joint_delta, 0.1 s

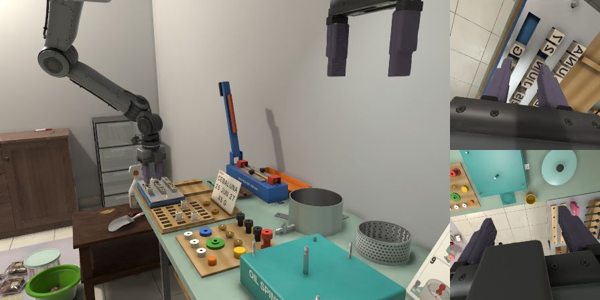R joints -27 118 4 127 -55 5 137, 339 -412 460, 0 0 -100, 0 -100 0, 94. L joints -25 37 -8 86 -37 -50 -19, 217 425 79, 0 12 -99, 95 31 4, 40. Torso joints 734. Base. Camera -26 -740 455, 41 88 -23, 90 -43 -2

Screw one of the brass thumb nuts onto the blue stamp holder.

R503500500501499502500500 L542402549492485416597500 T499 B500500500
